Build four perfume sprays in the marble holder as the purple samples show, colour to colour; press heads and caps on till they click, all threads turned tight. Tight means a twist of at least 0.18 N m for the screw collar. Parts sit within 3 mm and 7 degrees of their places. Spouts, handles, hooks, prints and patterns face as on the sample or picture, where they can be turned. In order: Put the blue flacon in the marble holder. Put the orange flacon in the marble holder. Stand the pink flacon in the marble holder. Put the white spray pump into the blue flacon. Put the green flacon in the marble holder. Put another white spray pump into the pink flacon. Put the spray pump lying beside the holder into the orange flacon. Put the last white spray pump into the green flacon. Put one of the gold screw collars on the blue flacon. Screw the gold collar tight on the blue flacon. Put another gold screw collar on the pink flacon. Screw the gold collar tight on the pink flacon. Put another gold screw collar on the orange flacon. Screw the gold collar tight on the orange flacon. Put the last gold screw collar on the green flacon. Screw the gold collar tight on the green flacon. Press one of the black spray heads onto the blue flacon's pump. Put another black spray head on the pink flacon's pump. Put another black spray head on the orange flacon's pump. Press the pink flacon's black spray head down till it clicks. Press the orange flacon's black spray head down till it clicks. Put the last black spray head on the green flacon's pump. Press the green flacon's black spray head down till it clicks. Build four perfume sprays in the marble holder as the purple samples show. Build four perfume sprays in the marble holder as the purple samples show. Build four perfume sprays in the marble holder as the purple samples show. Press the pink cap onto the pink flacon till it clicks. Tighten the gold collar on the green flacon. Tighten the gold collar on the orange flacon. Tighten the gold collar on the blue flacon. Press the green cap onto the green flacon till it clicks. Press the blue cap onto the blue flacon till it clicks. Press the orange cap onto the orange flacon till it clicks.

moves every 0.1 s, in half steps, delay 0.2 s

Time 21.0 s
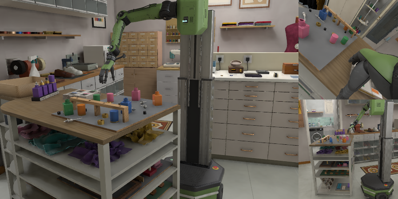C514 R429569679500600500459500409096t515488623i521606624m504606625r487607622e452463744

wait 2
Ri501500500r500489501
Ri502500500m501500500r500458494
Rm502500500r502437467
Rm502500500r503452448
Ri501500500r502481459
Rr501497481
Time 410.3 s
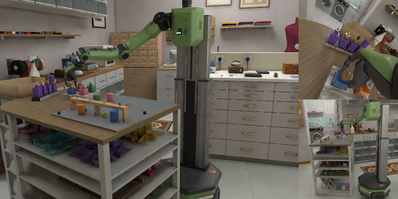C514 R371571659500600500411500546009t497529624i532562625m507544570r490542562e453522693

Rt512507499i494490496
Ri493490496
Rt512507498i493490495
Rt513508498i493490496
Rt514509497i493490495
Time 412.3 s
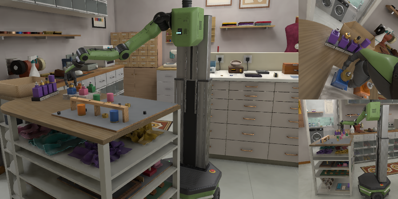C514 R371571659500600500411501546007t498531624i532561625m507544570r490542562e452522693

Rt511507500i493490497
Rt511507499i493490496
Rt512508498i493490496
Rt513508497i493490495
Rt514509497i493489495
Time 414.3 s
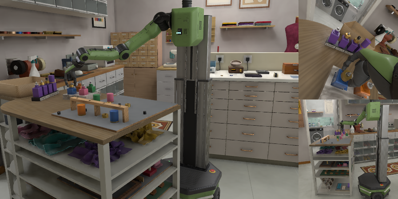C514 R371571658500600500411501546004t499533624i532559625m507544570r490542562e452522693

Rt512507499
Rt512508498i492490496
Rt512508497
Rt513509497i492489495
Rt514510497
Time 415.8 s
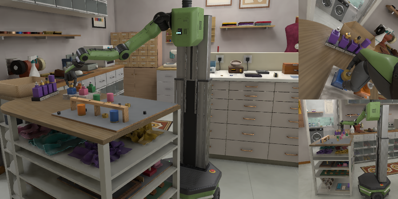C514 R371571658500600500411501546020t511522624i519570625m507544570r490542562e452522693

Rt501510500i500490499
Rt509513499i494487497
Rt511513499i492486496
Rt511508500i493490497
Rt512507499
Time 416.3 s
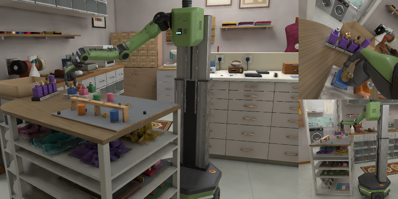C514 R371571659500600500411501546003t499534624i531559625m507544570r490542562e453522693

Rt512507499i493490496
Rt513508498i493490496
Rt514508497i493490495
Rt514509497i493489495
Rt514510497i493489495
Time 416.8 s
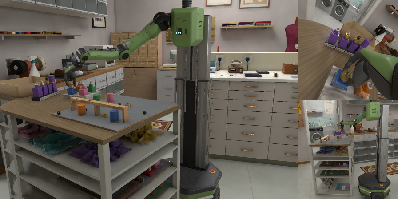C514 R371571659500600500411500545006t502532624i526561626m507544570r490542562e453522693

Rt511509497i496490497
Ri498492498
Rt504491501i498509502
Rt503488501i499512501
Rt502490501i500511501
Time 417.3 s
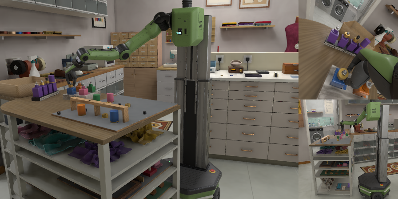C514 R371571660501600500411501546003t512534623i516558624m507544570r490542562e453522693

Rt495496500i505505500
Rt488502500i512498500
Rt485506500i515493500
Rt489508500i511492500
Rt497509500i503491499
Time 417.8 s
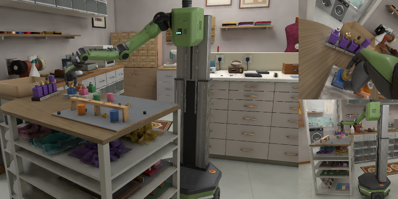C514 R371571658500600500411501546019t508523624i522569625m507544570r490542562e453522693

Rt506512500i496489498
Rt510514499i492486496
Rt512508500i493489497
hold
Ri494490496
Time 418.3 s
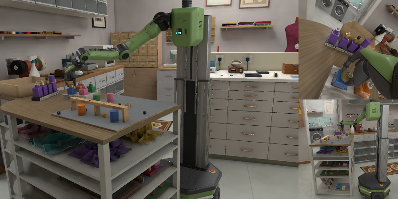C514 R371571659500600500411501546003t500534624i531559625m507544570r490542562e453522693

Rt510508499
Rt511508499i494489496
Rt511508498i494489496
hold
Rt511509498i495490496
hold
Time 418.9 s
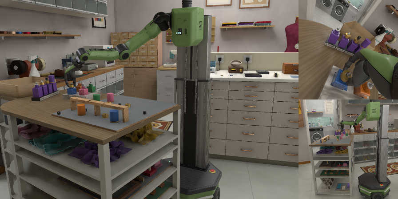C514 R371571659500600500411500545006t502532624i527561625m507544570r490542562e453522693

Rt501498501i499501500
Rt500495501i502503500
Rt499494500i503504500
Rt498497500i503502500
R500500500t496500500i504499500
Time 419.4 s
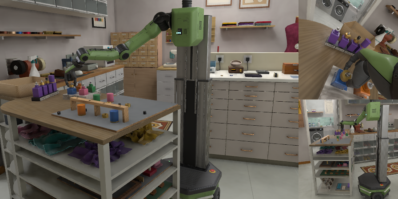C514 R371571659500600500411500545011t502528624i526565626m507544570r490542562e453522693

Rt495503500i504497500
Rt495504500i504496500
Rt499506500i501495499
Rt505509500i496491498
Rt511513499i493487497
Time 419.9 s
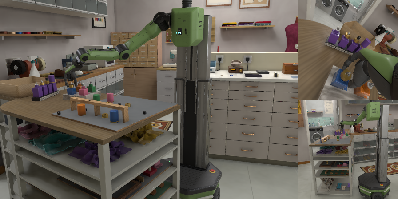C514 R371571659500600500411501546010t496529624i532563626m507544570r490542562e453522693

Rt511512498i492487496
Rt512507500i494490497
hold
hold
Rt510507499i494489496
